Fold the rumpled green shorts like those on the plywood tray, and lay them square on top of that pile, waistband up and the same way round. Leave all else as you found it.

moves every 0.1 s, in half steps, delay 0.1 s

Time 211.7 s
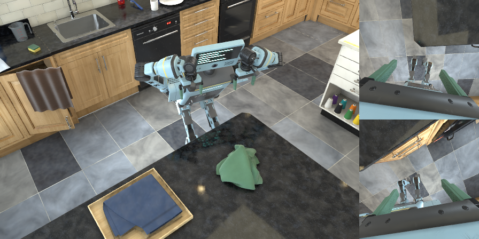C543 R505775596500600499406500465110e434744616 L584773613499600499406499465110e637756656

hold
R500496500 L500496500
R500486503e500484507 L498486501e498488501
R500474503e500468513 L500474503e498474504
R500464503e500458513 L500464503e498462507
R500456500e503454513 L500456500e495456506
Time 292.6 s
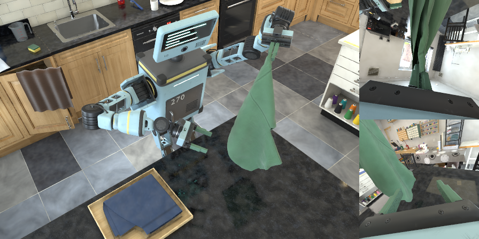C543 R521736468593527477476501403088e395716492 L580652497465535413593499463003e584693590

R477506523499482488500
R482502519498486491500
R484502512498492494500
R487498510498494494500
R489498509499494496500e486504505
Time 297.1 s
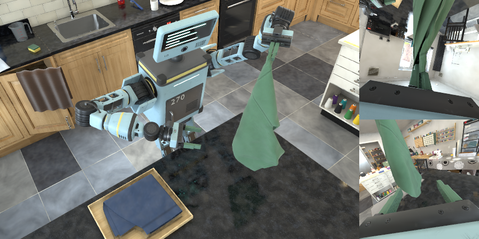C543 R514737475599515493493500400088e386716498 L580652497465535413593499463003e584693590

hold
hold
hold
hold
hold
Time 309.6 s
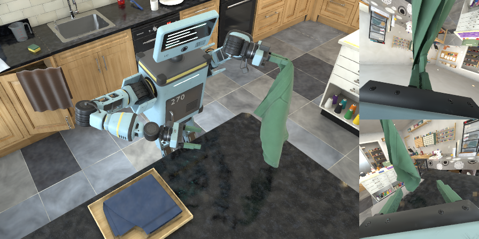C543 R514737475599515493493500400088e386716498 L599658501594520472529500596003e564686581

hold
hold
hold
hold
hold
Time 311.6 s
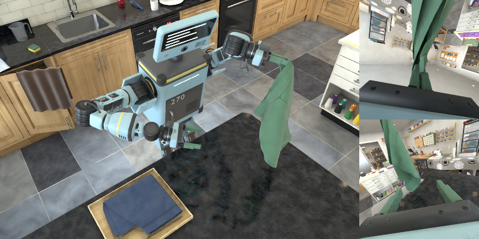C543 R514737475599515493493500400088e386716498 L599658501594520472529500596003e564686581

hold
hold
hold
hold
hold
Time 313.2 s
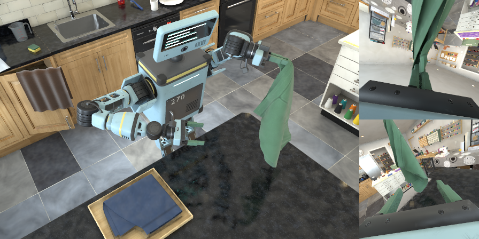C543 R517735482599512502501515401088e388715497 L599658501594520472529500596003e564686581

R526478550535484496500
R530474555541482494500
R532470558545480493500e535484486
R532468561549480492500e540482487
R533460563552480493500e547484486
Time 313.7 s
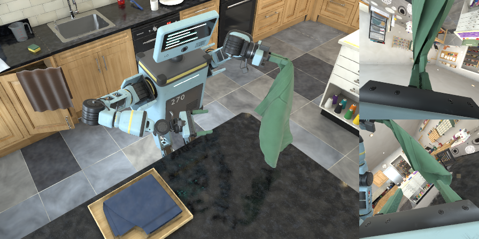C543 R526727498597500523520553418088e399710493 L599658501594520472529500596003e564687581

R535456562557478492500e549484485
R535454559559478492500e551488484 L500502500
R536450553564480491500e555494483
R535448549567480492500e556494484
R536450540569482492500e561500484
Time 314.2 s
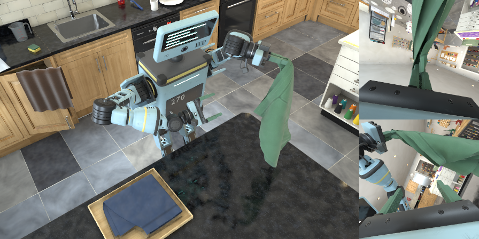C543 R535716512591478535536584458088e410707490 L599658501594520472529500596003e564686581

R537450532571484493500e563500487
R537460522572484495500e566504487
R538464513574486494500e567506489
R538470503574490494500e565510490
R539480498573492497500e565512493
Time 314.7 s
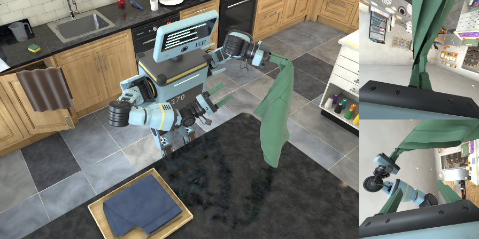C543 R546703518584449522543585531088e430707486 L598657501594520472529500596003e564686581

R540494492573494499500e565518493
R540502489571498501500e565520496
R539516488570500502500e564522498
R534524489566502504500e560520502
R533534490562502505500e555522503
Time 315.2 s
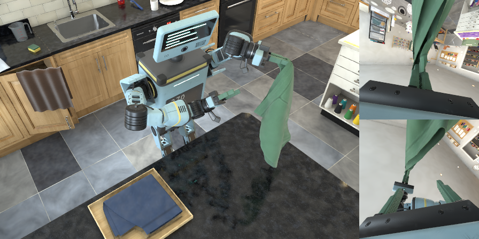C543 R557705515584446488542548577088e447713485 L598657501594520472529500596003e564686581

R530542492559504508500e554524504
R525546493555506508500e549522505
R523552497550506509500e545522506
R518552501546506510500e540522507
R514546505540508509500e537520509
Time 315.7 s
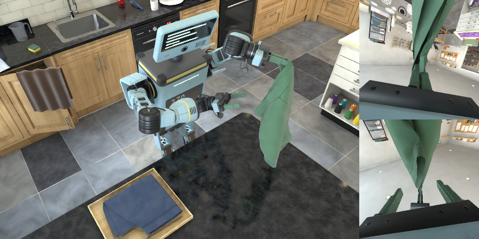C543 R564718514586465462543508590088e460719486 L598657501594520472529500596003e564686581

R510548507536508510500e533520507
R509544508530506510500e529516508
R505540509525504509500
R503532508519504508500
R500522507515504506500
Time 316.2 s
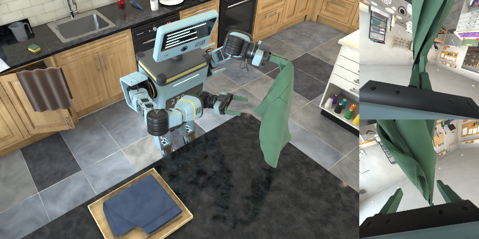C543 R566729516586485451548488587088e467724488 L599658501594520472529500596003e564686581

R501516504511504504500
R501510504507502502500
hold
hold
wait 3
R505498496500500500464
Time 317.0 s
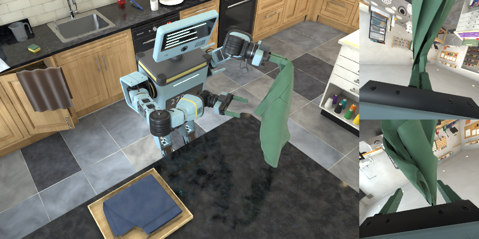C543 R566732516585489448550484585088e469725489 L598658501594520472529500596003e564686581

R511496491
R517494487
R523492484
R527492482
R528492481
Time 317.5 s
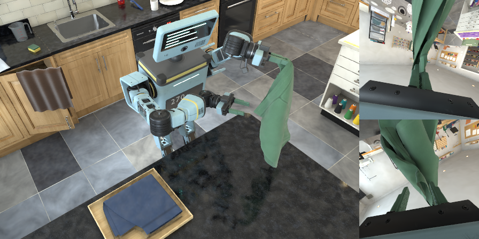C543 R570730514585489448550484585052e470725489 L598658501594520472529500596003e564686581

R530492480
R531494481
R531496481
R529496482e509492505
R528496484e509492505
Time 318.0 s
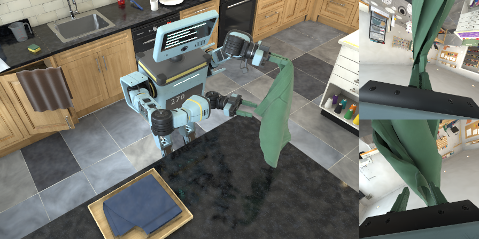C543 R578729508585489448550484585052e472725490 L598658501594520472529500596003e564686581

R526496485
R521496489
R515498491
hold
R502500499
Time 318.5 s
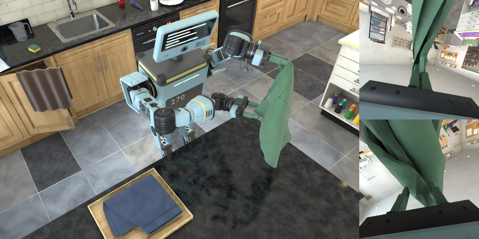C543 R584728504585489448550484585052e474724491 L598658501594520472529500596003e564686581

hold
hold
hold
hold
R500500500500500500460
R500500500500500500460
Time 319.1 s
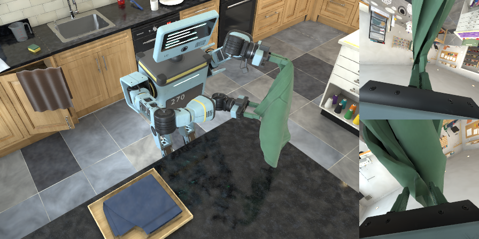C543 R584728504585489448550484585044e474724491 L599658501594520472529500596003e564686581

R500500500500500500460
R500500500500500500490
R500498500500500500493
R498498501500500500490
R498500501500500500490
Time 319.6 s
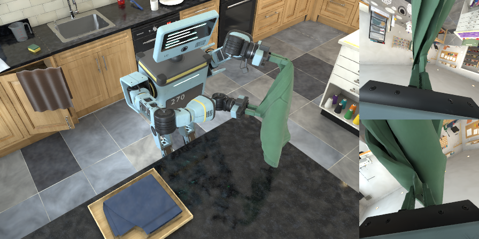C543 R585728504585489448550484585019e474724491 L599658501594520472529500596003e564686581

R500500500500500500490
R500500500500500500491
R500500500500500500495
hold
hold
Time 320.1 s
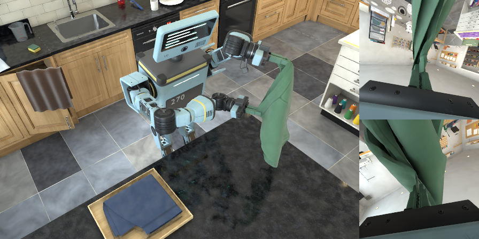C543 R584728504585489448550484585003e474724491 L599658501594520472529500596003e564686581

hold
hold
hold
hold
hold
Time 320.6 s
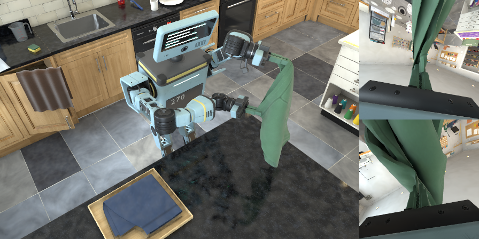C543 R584728504585489448550484585003e474724491 L598658501594520472529500596003e564686581

hold
hold
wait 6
R495498496500496500500 L500500500502502499500
R489494489500492497500 L500500500503508498500
R482492483501488494500 L502502499505512496500
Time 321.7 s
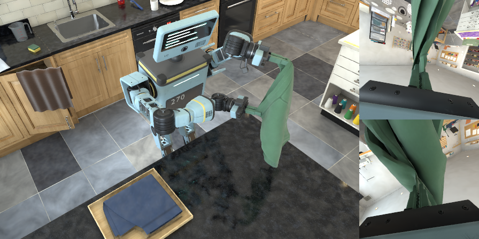C543 R583727503586489450548484586003e472725490 L599658501593520469531499595003e566686582

R479492479501486494500 L503504500509516495500
R475488474501482494500 L503504500511518494500
R471486472498482494500 L501504502511520494500e536496530
R468486472495482494500 L501506502511522494500
R469486473495482494500 L501504502511522494500
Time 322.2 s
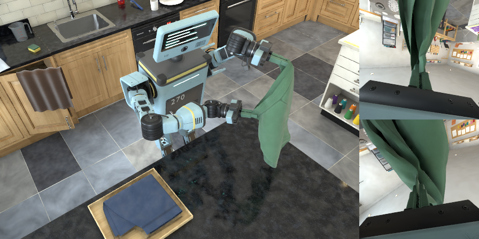C543 R577725497591484462535482592003e460726484 L599659501588519457545489589003e573686587

R471486472495484496500 L501506502512522496500
R472484474492486496500 L501506502514522495500
R472484474492486496500 L501508502512522493500
R473486475490486497500 L501508502511522494500
R473486475489486499500 L501508502511522494500
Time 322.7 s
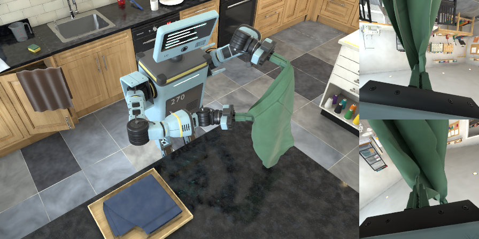C543 R569720489595479478520489597003e443730480 L600661501578521441563476574003e584688596

R473484478487486500500 L500508503511522494500
R473484478486488501500 L500510503511522494500
R474484480486488501500 L500508503511522494500
R475484481484488502500 L500508503512522496500
R477486480482490503500 L498510504512522496500
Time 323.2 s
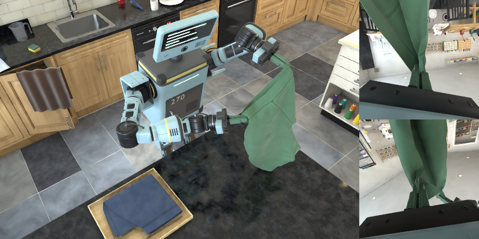C543 R562717484597478491509500600003e434732479 L600663502567524430574467559003e590690601

R477486483482490506500 L498512504511522494500
R478486484482490506500 L501512504511522494500
R478484484482490506500 L499510506511522494500
R479486486482490509500 L498510504511522494500
R480486487482492509500 L498512504512522493500
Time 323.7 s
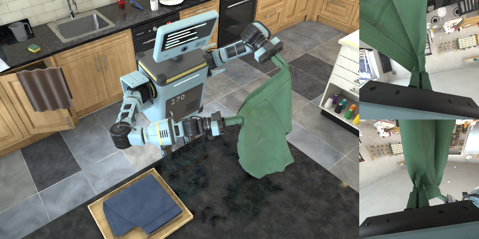C543 R555713479599484504498519598003e426733479 L600667503552529420582457537003e597694607

R481486489480492510500 L498512504512522493500
R481486489481492512500 L499512506511520494500
R481484489481492512500 L499512506511520494500
R483486491481492515500 L498512507512522496500
R483488491481494515500 L498514507512522496500
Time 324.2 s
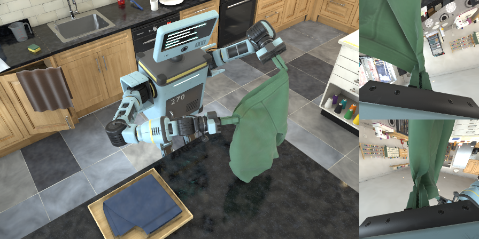C543 R551709476599495513490533594003e423730480 L599670504539535415585450518003e600696609

R483486491481494515500 L498514507511522494500
R483486491482496516500 L499514508511522494500
R483486491481496517500 L499516508511522494500
R483484491481496517500 L498516507511522494500
R483486491482498519500 L496516508511520494500
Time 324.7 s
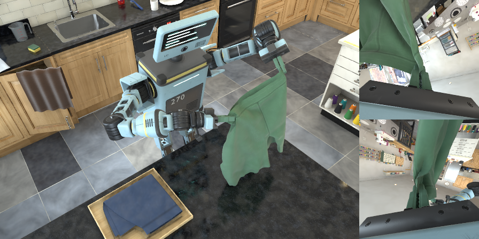C543 R546706474598513516479547586003e421722482 L599674506523543413583445494003e603700612

R481486492483498518500 L497516510514520495500
R481484492483498518500 L499518511514522495500
R484484492483500521500 L497518510511522494500
R484484492483500521500 L497520510511522494500
R482484493483502521500 L497520512511522494500
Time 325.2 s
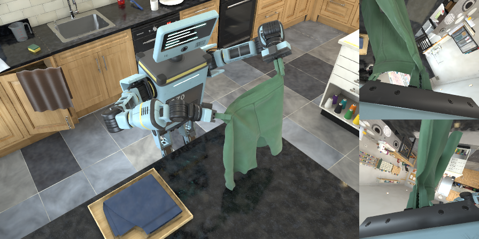C543 R542701471593533514469555578003e422713484 L598679508508552415577442472003e604702612

R482484493486502521500 L497520512512522496500
R484482495487502523500 L496520511514520495500
R484482495487504523500 L496520511512522493500
R484482495489504521500 L497520512511522494500
R485480497489504521500 L498520514512522496500
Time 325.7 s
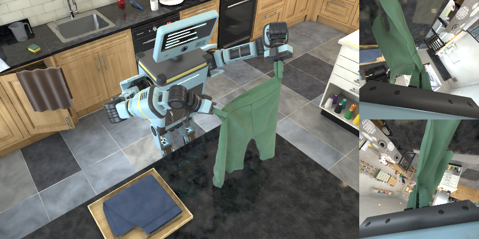C543 R537697470585552506460557571003e425704488 L597685511494561421566443451003e605705611

R486482498489506521500 L497520512511520494500
R487482500490506520500 L496520511511518494500
R487484500492506519500 L497518512511518494500
R490488500495506516500 L497514510508514497500
R493490500497504510500 L499510506506510498500
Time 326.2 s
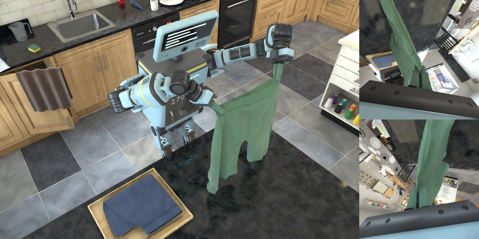C543 R533692470573569497452554569003e431693493 L596691515483569430553446434003e605706610

R496494501499502506500
hold
hold
hold
hold
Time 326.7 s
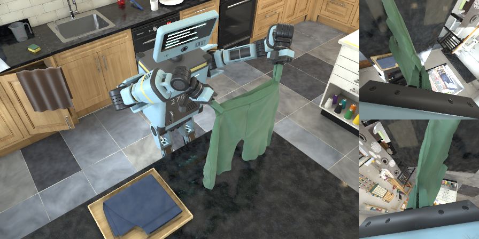C543 R533692470571570496452553570003e432692494 L596691515482570431551447432003e605706609

hold
hold
hold
hold
hold
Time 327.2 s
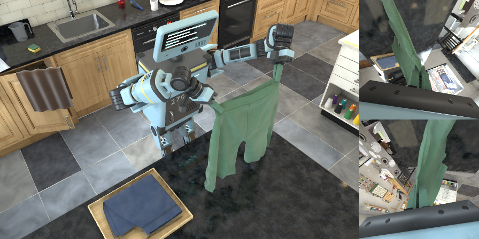C543 R533692470571570496452553570003e432692494 L596691515482570431551447433003e605706609

hold
hold
hold
hold
hold
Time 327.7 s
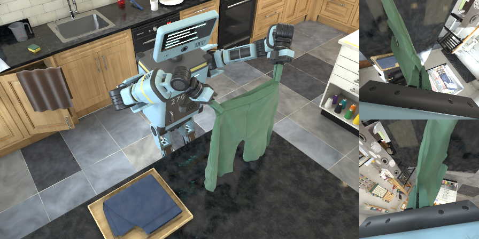C543 R533692470571570496452553570003e432692494 L596691515482570431551447433003e605706609

hold
hold
hold
hold
hold
